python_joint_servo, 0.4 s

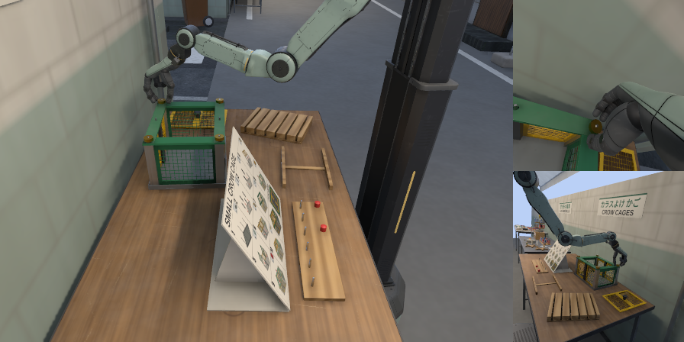R joints 25 31 74 2 -69 -3, 729 -271 196, 0 0 -100, 93 -37 0, 38, tips 19 27 148, 30 84 150, 8 85 150, -13 49 79. Torso joints 744. Base. Camera 559 1072 737, -13 -83 -55, -99 13 3
arm.servo_j([0.431, 0.544, 1.298, 0.032, -1.199, -0.056])
arm.gripper.move(0.038)
arm.move_thumb(0.019, 0.027, 0.148)
arm.move_index(0.030, 0.084, 0.150)
arm.move_middle(0.008, 0.085, 0.150)
arm.move_ring(-0.013, 0.049, 0.079)
torso.move(0.744)
base.move(0.000, 0.000, 0.000)

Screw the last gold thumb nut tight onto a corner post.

arm.servo_j([0.510, 0.603, 1.196, 0.328, -1.240, -0.539])
arm.move_thumb(0.019, 0.028, 0.149)
arm.move_index(0.030, 0.085, 0.150)
